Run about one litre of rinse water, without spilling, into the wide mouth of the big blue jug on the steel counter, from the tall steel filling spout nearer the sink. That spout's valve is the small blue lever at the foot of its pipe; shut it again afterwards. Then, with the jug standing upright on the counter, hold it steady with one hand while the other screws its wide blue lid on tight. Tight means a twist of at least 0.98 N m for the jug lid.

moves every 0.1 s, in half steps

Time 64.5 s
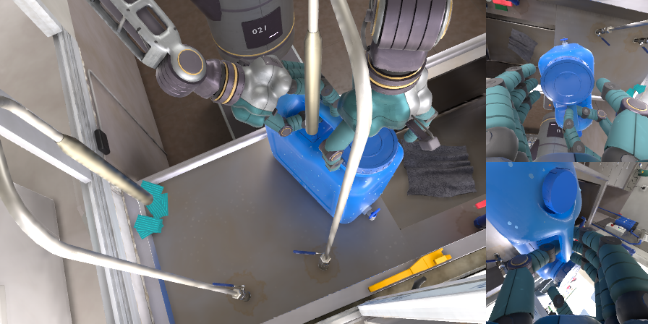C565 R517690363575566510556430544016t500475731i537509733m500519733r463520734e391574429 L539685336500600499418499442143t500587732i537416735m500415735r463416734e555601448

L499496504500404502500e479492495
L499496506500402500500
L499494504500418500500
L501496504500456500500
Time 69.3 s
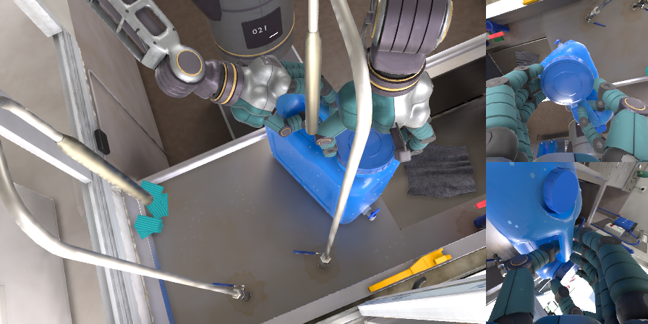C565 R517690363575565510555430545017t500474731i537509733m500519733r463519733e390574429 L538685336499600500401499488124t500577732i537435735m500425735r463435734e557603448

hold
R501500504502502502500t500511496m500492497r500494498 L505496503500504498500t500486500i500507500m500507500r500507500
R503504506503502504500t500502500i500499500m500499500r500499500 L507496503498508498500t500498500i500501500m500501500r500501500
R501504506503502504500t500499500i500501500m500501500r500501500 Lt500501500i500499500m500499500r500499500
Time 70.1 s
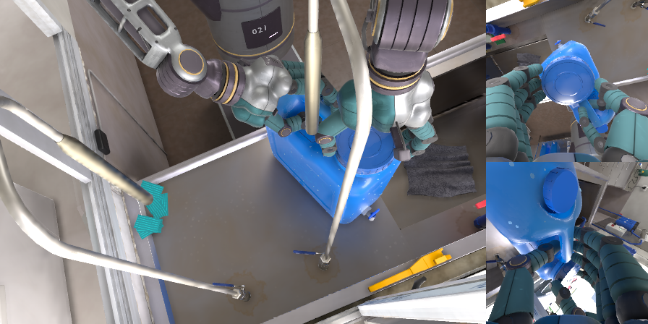C565 R517691363574566510556430544024t500471732i537513733m500522734r463523734e391574429 L539685336500600499401500489132t500582732i537432735m500422735r463431735e557603448

R499498504t500488500i500516500m500513500r500514500 L512452510500496500500t500511500i500482500m500488500r500482500
R488486504t500491500i500528500r500515500 L519430519496496499500t500514500i500482500m500489500r500483500
R478476501t500496500i500517501r500508500 L525426533490496499500t500508500m500494500
R468468501i500508501m500503500r500502501 L535440547484498498500t500501500m500499500
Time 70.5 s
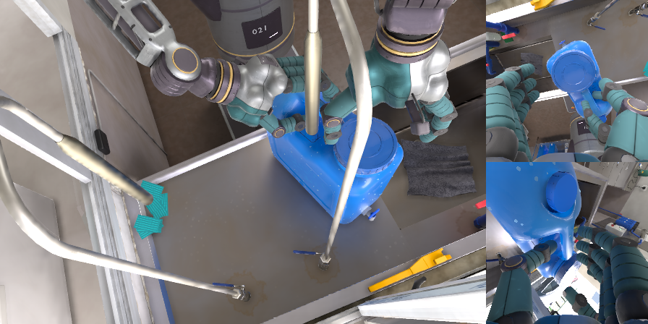C565 R514688363574566510556430543045t500461732i537537734m500535734r463537734e390573431 L544672340501600494401500486154t500594732i537413735m500411735r463413735e559596454

R465464499 L541460557478500499500t500497500m500501500
R463462497 L544474564475500498500r500499500
R461462496r500499500 L547474568474502500500t500499500
R457460494 L547470572474502500500
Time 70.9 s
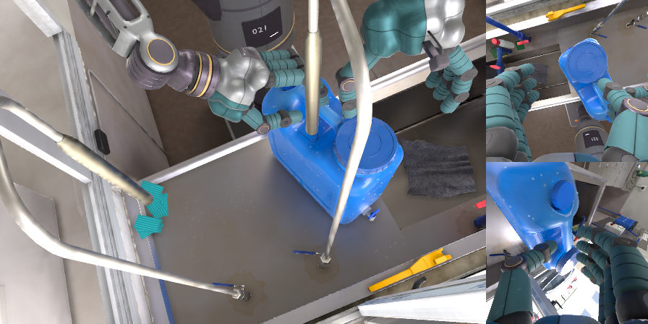C565 R505681362574566510557430544046t500461732i537536734m500536734r463536735e387570436 L553666352504597475401501487151t500591732i537412735m500412735r463413735e572580480

R455458497 L548466576474502500500
R455458497 L548466576474502500500
R459462498 L543468570476502500500
R467466497 L537470561480502499500
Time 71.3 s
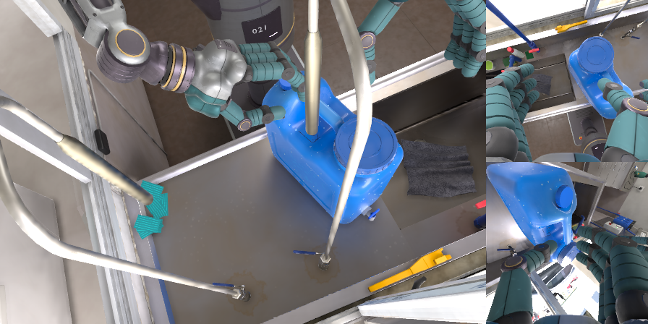C565 R496673361574566510557430544046t500461732i537536734m500536734r463536735e385567442 L562660366505589455401500489151t500591732i537412735m500412735r463413735e575566511

R475476496 L529476548486502500500
R481482497 L523482533490500499500
L513492518
hold
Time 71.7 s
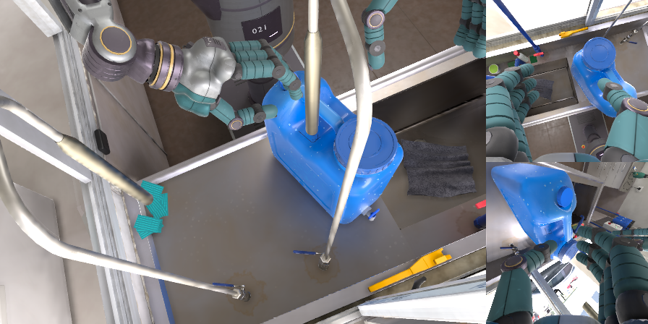C565 R493670360574566510557430543046t500461732i537536734m500536734r463536735e384566443 L566657372506586449401500489151t500591732i537412735m500412735r463413735e571560526

hold
L500496502
hold
hold
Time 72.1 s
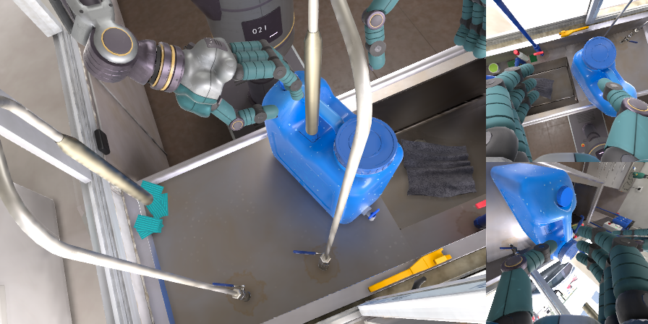C565 R493670360574566510557430543046t500461732i537536734m500536734r463536735e384566443 L566657372506586450401500489151t500591732i537412735m500412735r463413735e571560525

R496494503 L499496504
L499496504
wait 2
L500496502
hold
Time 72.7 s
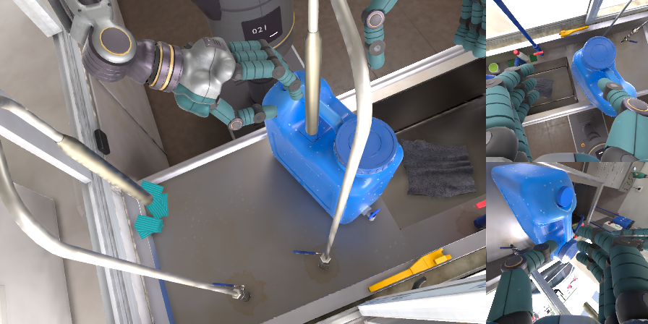C565 R493670360574566510557430543046t500461732i537536734m500536734r463536735e384566443 L566657372506586450401500489151t500591732i537412735m500412735r463413735e571560525

hold
R499496504
hold
hold
R500496502
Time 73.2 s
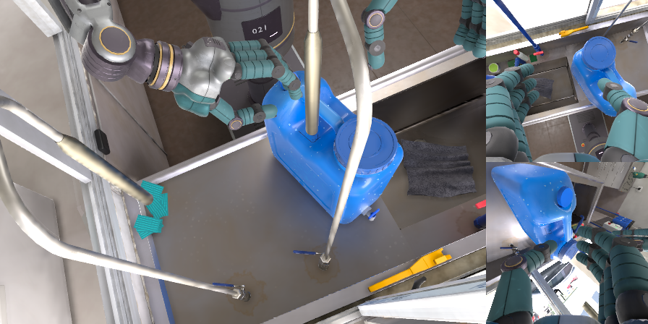C565 R492670360574566510557430543046t500461732i537536734m500536734r463536735e384566444 L566657372506586450401500489151t500591732i537412735m500412735r463413735e571560525

hold
hold
hold
hold
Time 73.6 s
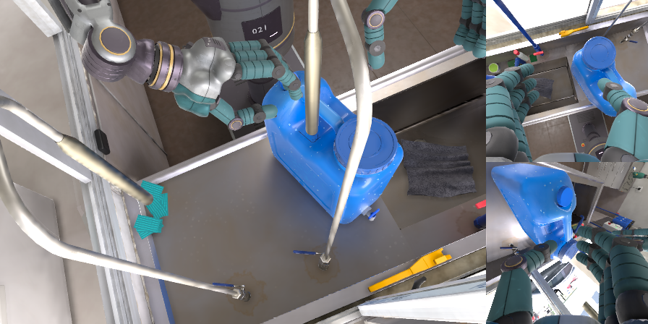C565 R492670360574566510557430543046t500461732i537536734m500536734r463536735e384566444 L566657372506586450401500489151t500591732i537412735m500412735r463413735e571560525

hold
hold
hold
hold
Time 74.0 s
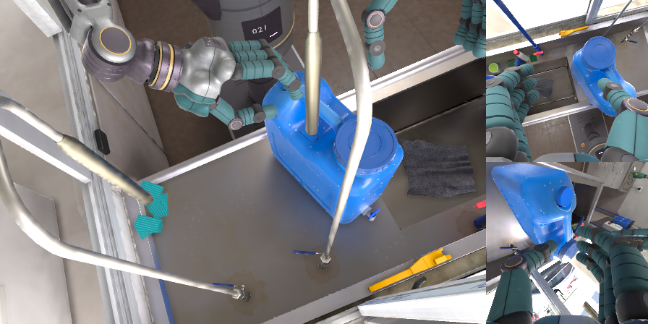C565 R492670360574566510557430543046t500461732i537536734m500536734r463536735e384566444 L566657372506586450401500489151t500591732i537412735m500412735r463413735e571560525

done
